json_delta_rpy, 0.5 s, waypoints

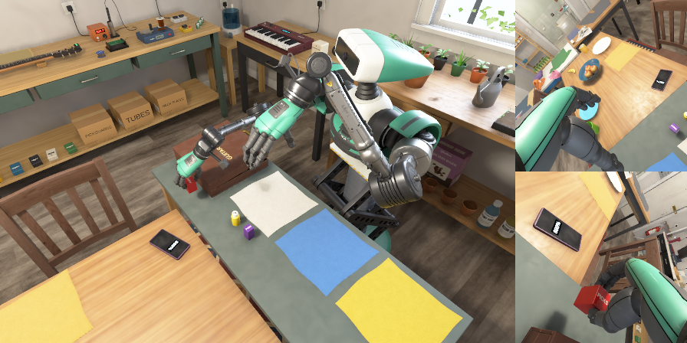R 682 -197 891, 6 -30 -95, 99 16 1, 31, tips 15 23 124, 23 70 126, 7 70 125, -10 42 56, -22 42 51. L 534 173 1244, 0 -1 -100, -100 0 0, 96, tips 15 12 123, 21 -106 124, 4 -106 125, -13 -107 122, -28 -104 102. Base. Camera 807 680 1717, -31 -66 -68, -89 46 -4

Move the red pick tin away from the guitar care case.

{"right": {"position": {"x": -66.0, "y": 89.2, "z": -21.7}, "rotation": {"roll": -0.1, "pitch": -0.1, "yaw": 0.8}, "grip": 0.18, "thumb": {"thumb_x": 0.7, "thumb_y": 12.0, "thumb_z": -2.5}, "index": {"index_x": -0.8, "index_y": -6.6, "index_z": -1.3}, "middle": {"middle_x": -0.3, "middle_y": -6.7, "middle_z": -2.0}, "ring": {"ring_x": -0.5, "ring_y": -0.5, "ring_z": 0.6}, "little": {"little_x": 0.3, "little_y": 0.0, "little_z": -0.1}}, "left": {"position": {"x": -0.1, "y": 0.1, "z": 0.0}}, "base": {"forward": 0.0, "left": 0.1, "turn_left": 0.0}}
